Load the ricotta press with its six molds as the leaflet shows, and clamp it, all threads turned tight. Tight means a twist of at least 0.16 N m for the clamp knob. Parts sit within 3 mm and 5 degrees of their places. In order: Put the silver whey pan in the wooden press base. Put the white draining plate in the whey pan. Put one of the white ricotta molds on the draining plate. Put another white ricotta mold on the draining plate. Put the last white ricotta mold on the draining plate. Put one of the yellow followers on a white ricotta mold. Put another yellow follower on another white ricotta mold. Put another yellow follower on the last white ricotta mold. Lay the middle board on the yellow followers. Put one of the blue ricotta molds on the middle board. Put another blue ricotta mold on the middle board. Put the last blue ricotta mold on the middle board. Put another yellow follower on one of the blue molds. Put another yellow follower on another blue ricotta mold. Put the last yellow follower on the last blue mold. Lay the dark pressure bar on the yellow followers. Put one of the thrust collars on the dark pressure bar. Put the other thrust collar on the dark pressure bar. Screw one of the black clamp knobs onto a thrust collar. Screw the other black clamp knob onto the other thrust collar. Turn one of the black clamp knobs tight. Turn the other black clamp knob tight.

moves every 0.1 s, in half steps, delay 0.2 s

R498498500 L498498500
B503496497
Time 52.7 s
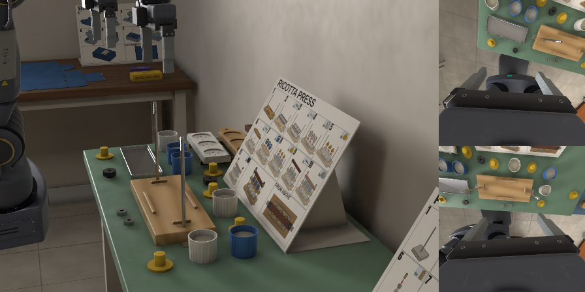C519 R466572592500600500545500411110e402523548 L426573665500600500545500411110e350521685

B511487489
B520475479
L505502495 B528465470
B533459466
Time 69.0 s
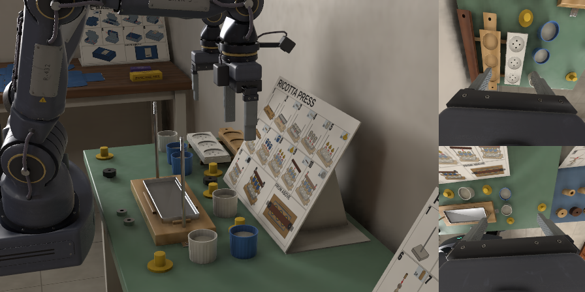C519 R508592545500600500529500404110e433525522 L492619698501600500404500473087e416540690

L488568503e511520520
L494546500
L498522499
hold
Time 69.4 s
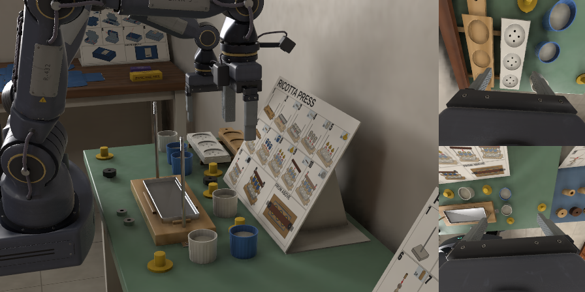C519 R508592545500600500529500404110e433525522 L488635702500600500404500473087e417543694

L498498500
hold
L498500500
L498514499
L498532499
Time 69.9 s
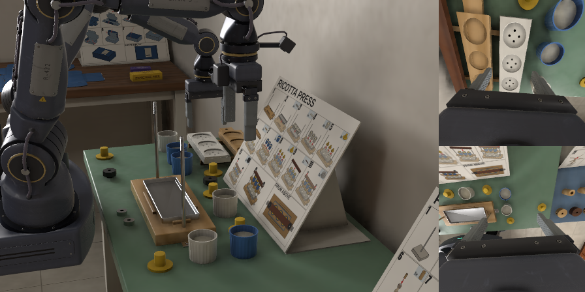C519 R508592545500600500529500404110e433525522 L488638703500600500404500473087e418544695

L500550500
L500560500
L498554499
L498536499
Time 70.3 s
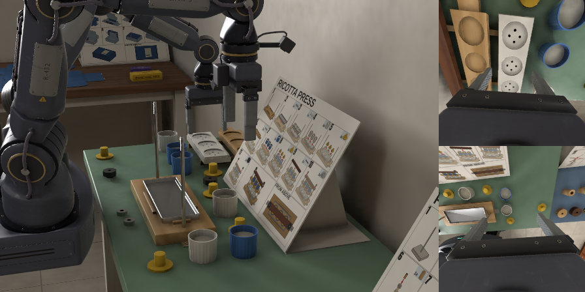C519 R508592545500600500529500404110e433525522 L488644702500600500404500473087e420547696

L498518500
hold
hold
L500496498500502500475
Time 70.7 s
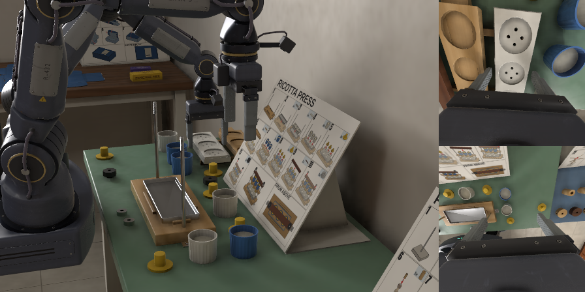C519 R508592545500600500529500404110e433525522 L488653702500600500404500473087e423550698

hold
L500498498500500500500
L498500500
hold
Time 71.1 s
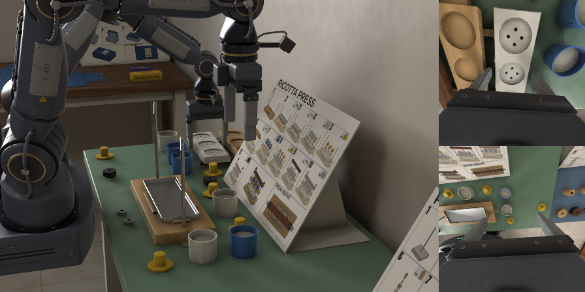C519 R508592545500600500529500404110e433525522 L488653702500600500404500474082e423550698

hold
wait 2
L498482500
L498462500
L501434496
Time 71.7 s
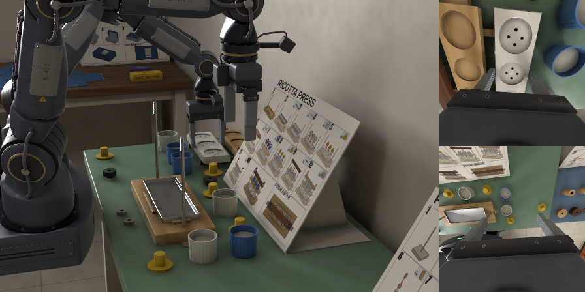C519 R508592545500600500529500404110e433525522 L488653702500600500404500473073e423550698

L504414491
L508400483
L514400474
L521408460
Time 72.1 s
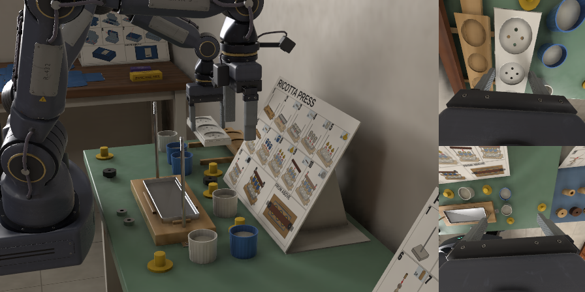C519 R508592545500600500529500404110e433525522 L489638701500600500404500473073e419545695

L523426445
L527444427
L528462414
L526482402
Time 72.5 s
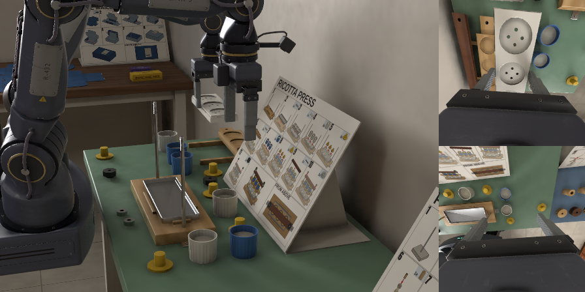C519 R508592545500600500529500404110e433525522 L494620692500600500404500473073e418540690

L521498397
L516510393500498500500
L509518392
L504524396
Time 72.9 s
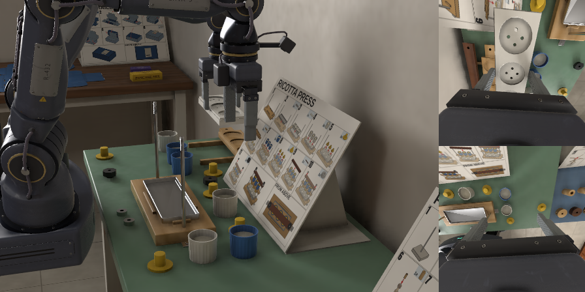C519 R508592545500600500529500404110e433525522 L499617670500600500404500473073e423539683

L498528395
L490532395
L482534399
L476534401
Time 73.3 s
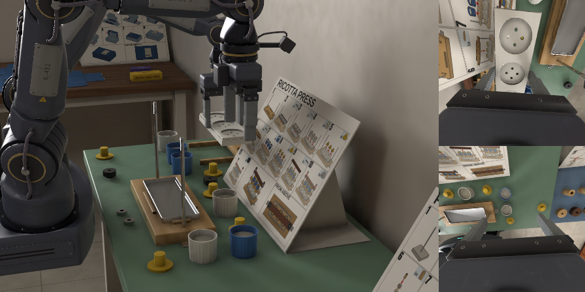C519 R508592545500600500529500404110e433525522 L500623648500600501404500472073e430539675

L469536403
L458536410500498498500
L447536413e510500466
L434536420
